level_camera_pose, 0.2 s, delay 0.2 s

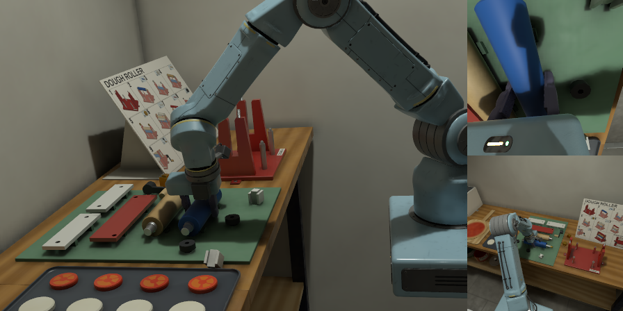R -92 443 1109, 6 97 25, 98 0 -22, 43. Base. Camera 469, -3 29 96, 99 11 0
R477611527506597525598500478043 B500500500

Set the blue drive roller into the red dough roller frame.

R477607527506597525598500478035
